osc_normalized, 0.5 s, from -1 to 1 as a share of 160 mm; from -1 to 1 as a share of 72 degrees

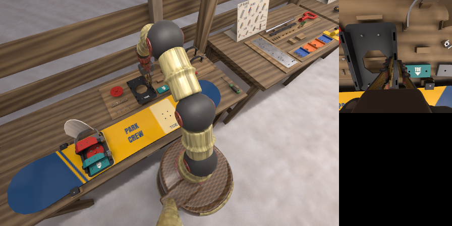R 671 -129 81, 2 0 -100, -8 -100 0, 13. Base. Camera 32 152 867, 38 -28 -88, -59 -81 0

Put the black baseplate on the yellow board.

[-0.731, -0.082, 0.016, 0.000, 0.000, 0.000, 0.99, 0.000, 0.000, 0.000]
